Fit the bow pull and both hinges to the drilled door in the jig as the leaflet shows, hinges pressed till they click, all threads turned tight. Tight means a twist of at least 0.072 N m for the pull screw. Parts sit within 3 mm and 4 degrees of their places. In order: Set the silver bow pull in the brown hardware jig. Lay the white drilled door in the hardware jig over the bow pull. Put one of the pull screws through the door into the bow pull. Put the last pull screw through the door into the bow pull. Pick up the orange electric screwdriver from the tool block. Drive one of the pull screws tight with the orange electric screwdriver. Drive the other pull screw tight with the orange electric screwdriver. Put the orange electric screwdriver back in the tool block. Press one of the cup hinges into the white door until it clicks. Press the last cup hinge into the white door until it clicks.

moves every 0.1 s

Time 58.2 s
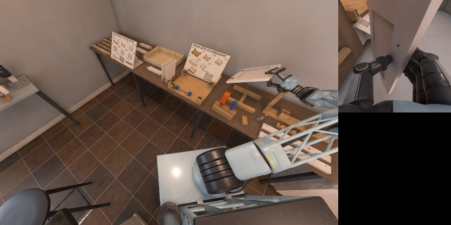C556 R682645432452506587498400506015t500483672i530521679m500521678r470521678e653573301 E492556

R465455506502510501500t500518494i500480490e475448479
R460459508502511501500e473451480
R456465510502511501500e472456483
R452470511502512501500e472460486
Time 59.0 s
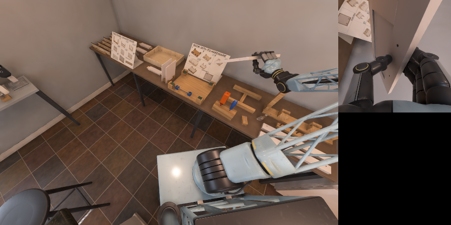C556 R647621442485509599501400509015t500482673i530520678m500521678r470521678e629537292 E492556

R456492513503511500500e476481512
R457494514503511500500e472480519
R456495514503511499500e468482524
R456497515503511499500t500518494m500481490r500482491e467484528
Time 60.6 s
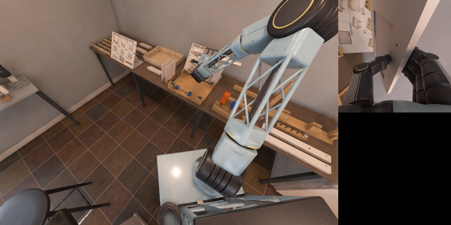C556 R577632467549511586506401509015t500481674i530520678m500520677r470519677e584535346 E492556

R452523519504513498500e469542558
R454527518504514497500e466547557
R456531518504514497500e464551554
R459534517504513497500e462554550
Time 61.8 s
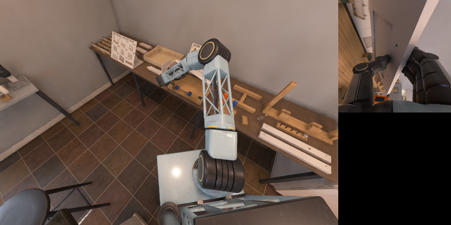C556 R543669480580507560506400503016t500480674i530520678m500519677r470519677e553584388 E492556

R500499499502500496500
hold
R501498500501500497500
hold
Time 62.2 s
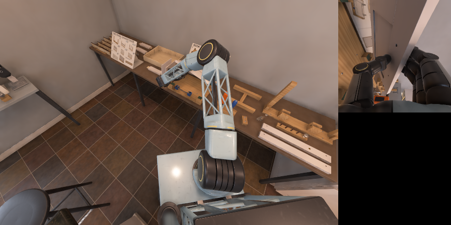C556 R543670480580505560505400503016t500480674i530519678m500519677r470519677e552585389 E492556

hold
R500498499
hold
hold
R500497499
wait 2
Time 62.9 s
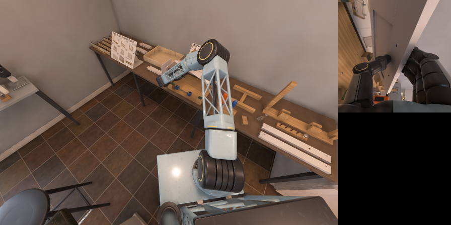C556 R543670480580506560505400503016t500480674i530519678m500519677r470519677e552584389 E492556

hold
R500500499501501496500
R499502498
R498506498501501496500e494504501
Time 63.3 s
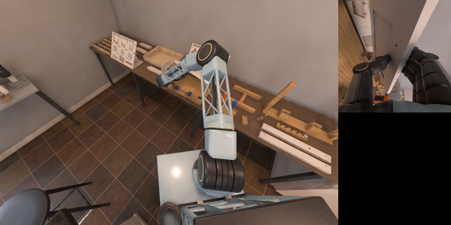C556 R542671480581505559504400504016t500480674i530519677m500519677r470519677e552585389 E492556

R497509498e488503501
R497513498500501497500e482503501
R495516497e484506502
R495519495e489511503
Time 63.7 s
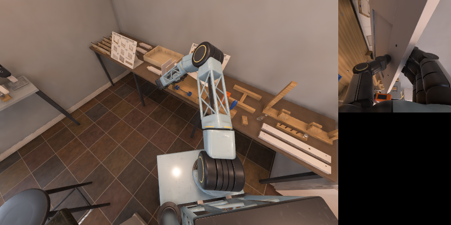C556 R541677479581506558503400505016t500479674i530519677m500519677r470519677e547587390 E492556

R493522494501500498500
R492526493501501500500
R491528493500501502500
R492530493499500503500t500524491i500485493m500484493r500486494
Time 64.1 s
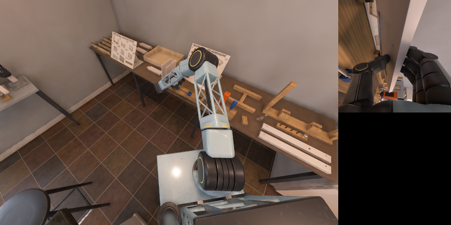C556 R537689476581509557506400507015t500478676i530515675m500516675r470517675e544595392 E492556

R492530494498500504500
R494530495497500506500t500526489i500489495m500487495r500488496
R496528496496500508500
R498527497495500508500t500528488i500493497m500490496
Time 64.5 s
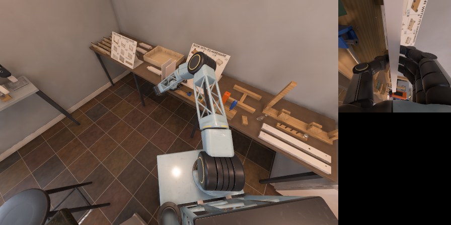C556 R535702475580519556515402512013t500477676i530511673m500513674r470515675e543601394 E492556

R498526498495500508500e515508501
R499523499495500508500
R500520499495500509500
R501515500495500508500t500529487r500493497
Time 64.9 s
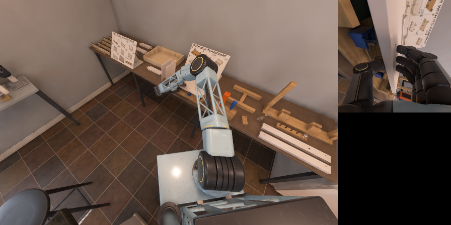C556 R534711474578532554526405518013t500476677i530512673m500512673r470513674e547605395 E492556

R501513500496500507500
R501510501497500505500
R501508500497499504500
R501505500497499503500
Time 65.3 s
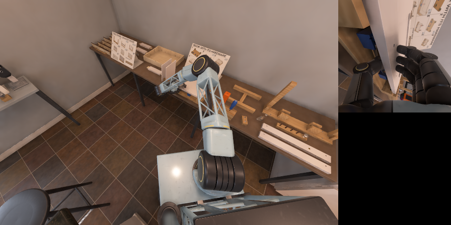C556 R534715474576537554530407521014t500476677i530513673m500513673r470513673e550607395 E492556

R501505500496500506500t500523490i500494499m500494498r500495499
Rt500508498i500498500m500498500r500498500
R501501500497500504500t500500499i500499500m500499500r500499500
R500501500497500503500t500499500i500499500m500499500r500500499
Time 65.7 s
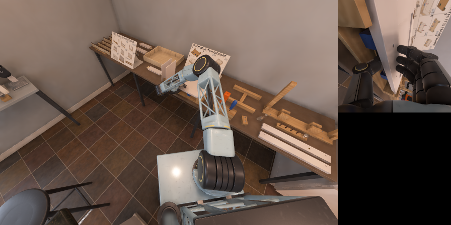C556 R534716474575540553533408523018t500473678i530514674m500514673r470514673e551606395 E492556

R500501500i500500499m500500499r500501500
R501502500t500501499m500501500
R500503500498500502500t500499499i500502499m500503500r500503500
Rt500494499i500509502m500509502r500510502
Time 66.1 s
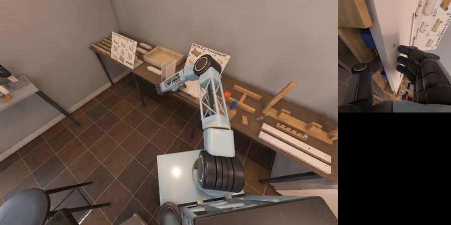C556 R534717474574543552535410525022t500472677i530517673m500517674r470517673e552606395 E492556

Rt500493499i500515504m500516504r500516504
R499502499i500518504m500518504r500516504
R496501497t500496499i500510503m500509503r500508503
R492501493i500502501m500501501r500501501
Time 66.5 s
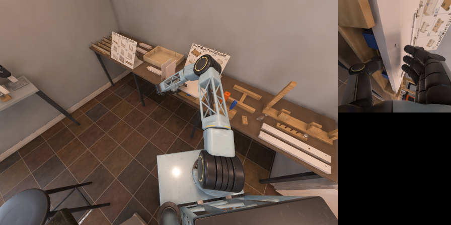C556 R533717474574543552536410525041t500469675i530533678m500533678r470533678e552606395 E492556

R488501490t500496500
R484500488r500498500
R482500487
R483500487t500501500
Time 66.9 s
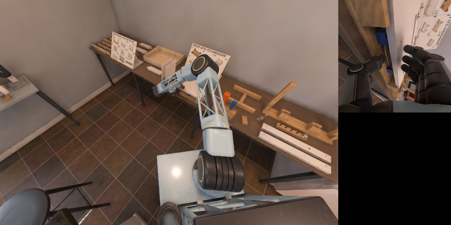C556 R527717469574544552536410525042t500466675i530531678m500531678r470531678e549606395 E492556

R486500489e495502500
R490500492
R494500495
R497499498
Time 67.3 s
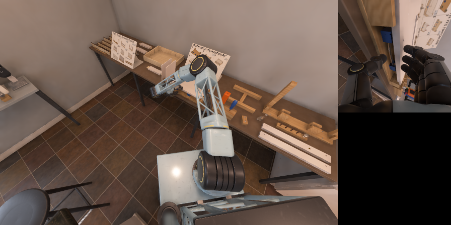C556 R523717466574543552535410525041t500467675i530531678m500531678r470531678e547606395 E492556

hold
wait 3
R500501500
hold
hold
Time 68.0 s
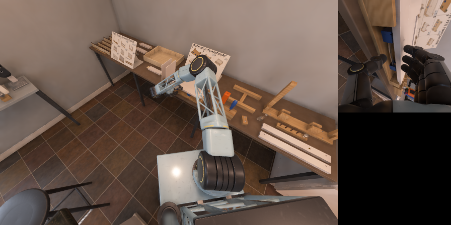C556 R523717466574544552536410525041t500467675i530531678m500531678r470531678e547606395 E492556

hold
R499495500499500502500
R499490500498500503500
R500480500496499505500
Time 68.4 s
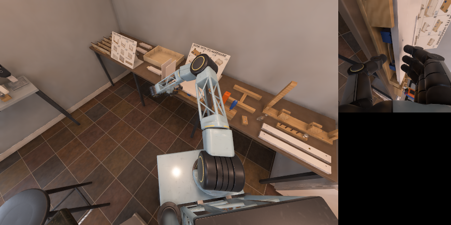C556 R523716466573545551537411526041t500467675i530531678m500531678r470531678e548604395 E492556

R501473500495499508500
R501464500493499510500
R500461499492499511500e532465488
R499462500492499511500e531470488
